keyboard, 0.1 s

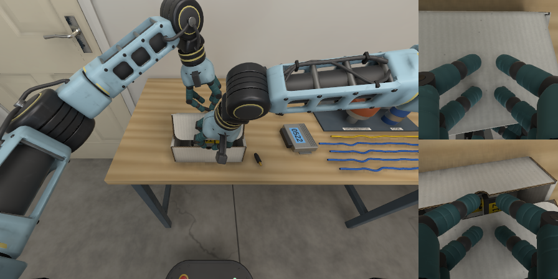R 3 359 300, -26 91 33, -96 -27 0, 13, tips 19 -15 132, 19 15 131, -19 14 131, -19 -13 131. L -8 319 409, 21 98 5, 98 -21 0, 13, tips 18 15 131, 19 -14 131, -19 -14 131, -19 14 131. Base. Head 0 50. Camera 495, 0 77 64, 100 0 0

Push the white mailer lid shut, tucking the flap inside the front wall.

R> f5 w1 x1 ring 0 -1 0 L> f2 s3
